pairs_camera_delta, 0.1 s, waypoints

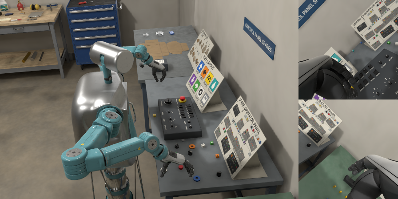R 112 312 1357, 6 85 53, 100 -8 2, 96, tips 15 -12 123, 21 106 124, 4 106 125. L 64 -127 2068, 6 84 53, -100 9 -2, 8, tips 15 -35 125, 24 -58 125, 6 -59 126. Base. Camera 1304, -6 -85 -53

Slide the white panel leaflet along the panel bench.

R: position x=+0 y=+0 z=+0 thumb thumb_x=+0 thumb_y=+0 thumb_z=+0 index index_x=+0 index_y=+0 index_z=+0 middle middle_x=+0 middle_y=+0 middle_z=+0 | L: position x=+0 y=+0 z=+0 rotation rx=+0.0 ry=+0.0 rz=+0.1 grip=+1 thumb thumb_x=+0 thumb_y=+1 thumb_z=+0 index index_x=+0 index_y=-1 index_z=+0 middle middle_x=+0 middle_y=+0 middle_z=-1 | base forward=+3 left=+29 turn_left=+1.8
